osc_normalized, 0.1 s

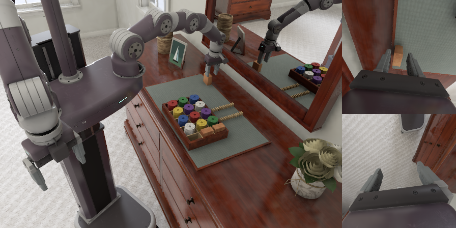R 318 -262 361, 0 0 -100, 0 100 0, 94. L 124 738 97, -6 4 -100, -46 -89 -1, 44. Base. Camera 761 -384 877, -48 58 -65, 76 65 2

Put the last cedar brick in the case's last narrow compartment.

[0.000, 0.000, 0.000, 0.000, 0.000, 0.000, -1.00, 0.001, 0.000, -0.025, 0.000, 0.000, 0.000, 0.06, 0.000, 0.000, 0.000]
